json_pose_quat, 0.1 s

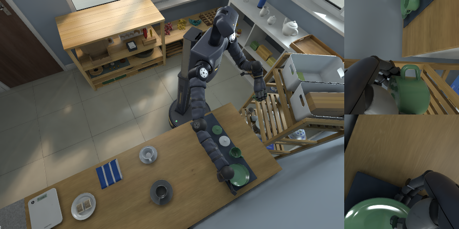R 569 -607 44, 52 53 -67, -46 -49 -74, 24, tips 15 27 125, 23 66 125, 6 67 125, -10 40 66, -21 39 59. L 498 15 180, 62 8 -78, -23 97 -8, 65, tips 15 -7 124, 21 -85 126, 4 -88 126, -12 -86 122, -27 -89 109. Base. Camera 310 -922 1201, -24 39 -89, 84 54 1
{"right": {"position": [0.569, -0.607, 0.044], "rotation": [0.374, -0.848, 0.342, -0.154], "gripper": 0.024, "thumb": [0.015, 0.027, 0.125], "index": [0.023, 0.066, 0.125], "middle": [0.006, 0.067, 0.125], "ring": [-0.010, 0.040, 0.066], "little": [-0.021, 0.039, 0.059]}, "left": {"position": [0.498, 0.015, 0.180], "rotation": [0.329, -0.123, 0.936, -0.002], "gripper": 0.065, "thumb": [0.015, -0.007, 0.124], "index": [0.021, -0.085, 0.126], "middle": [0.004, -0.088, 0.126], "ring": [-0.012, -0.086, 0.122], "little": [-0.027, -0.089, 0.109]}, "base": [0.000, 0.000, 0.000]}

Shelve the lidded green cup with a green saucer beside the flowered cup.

{"right": {"gripper": 0.022, "thumb": [0.015, 0.031, 0.124], "index": [0.023, 0.063, 0.125], "middle": [0.006, 0.065, 0.125]}, "left": {"position": [0.498, 0.015, 0.181], "gripper": 0.050, "thumb": [0.015, -0.028, 0.122], "index": [0.021, -0.074, 0.125], "middle": [0.004, -0.081, 0.124], "ring": [-0.012, -0.082, 0.122], "little": [-0.027, -0.090, 0.109]}}
